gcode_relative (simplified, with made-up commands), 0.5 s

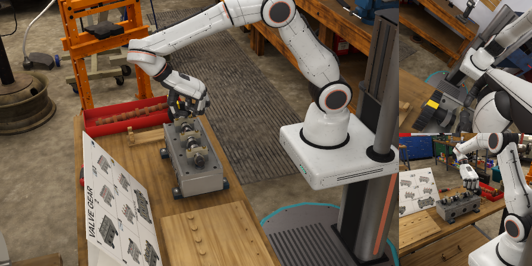R 516 -91 152, 1 1 -100, -99 10 -1, 2, tips 25 50 155, 26 82 158, 10 64 91, -15 60 80, -31 59 73. Base. Camera 758 1172 958, -17 -81 -56, -97 24 -5

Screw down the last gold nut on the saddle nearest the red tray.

G91 G1 X-3.0 Y-1.3 Z-0.6 A0.3 B0.1 C57.0 S2.5
M100 (thumb) 0.0 0.4 -1.0
M100 (middle) -0.8 -0.3 7.6
M100 (ring) 0.3 -3.4 9.5
M100 (little) 0.2 -1.8 5.1
